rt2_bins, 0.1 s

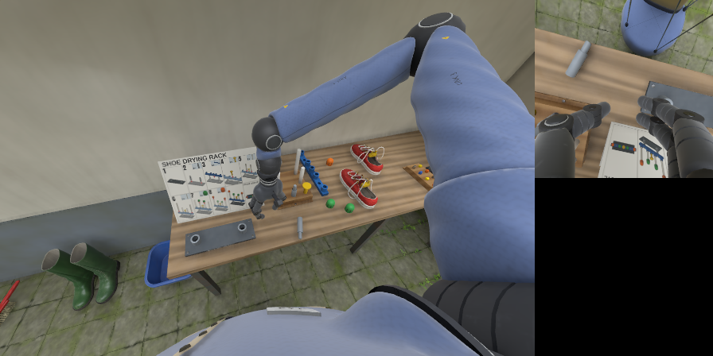R 529 -86 137, 0 1 -100, -28 96 1, 43, tips 0 -34 176, 15 32 178, -15 32 178. Base. Head -10 47. Camera 135 -18 769, 66 -11 -74, -17 -99 0

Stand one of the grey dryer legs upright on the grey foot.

0 124 114 122 127 128 113 184 128 128 128 128 127 128 128 128 128 128 128 128 128 128
